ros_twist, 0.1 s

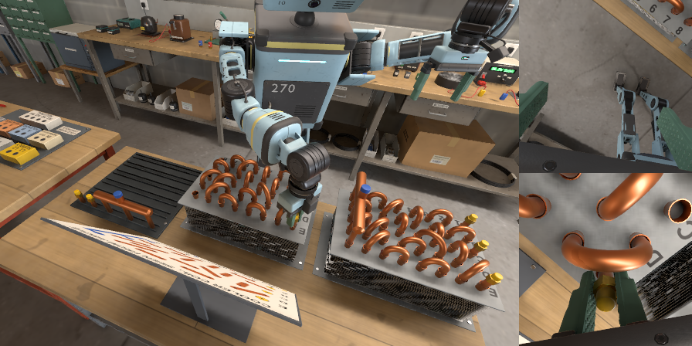R 634 -64 173, 0 0 -100, -62 79 0, 19. L 409 331 440, 0 0 -100, 0 -100 0, 110. Base. Camera 1027 -199 705, -74 6 -67, 4 100 5

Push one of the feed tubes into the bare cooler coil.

right_twist: {linear: {x: 0.000, y: 0.000, z: 0.000}, angular: {x: 0.02, y: 0.01, z: 0.00}}
right_gripper: {position: 0.034}
left_twist: {linear: {x: 0.000, y: 0.000, z: 0.000}, angular: {x: 0.00, y: 0.00, z: 0.00}}
left_gripper: {position: 0.110}
cmd_vel: {linear: {x: 0.000, y: 0.000}, angular: {z: 0.00}}
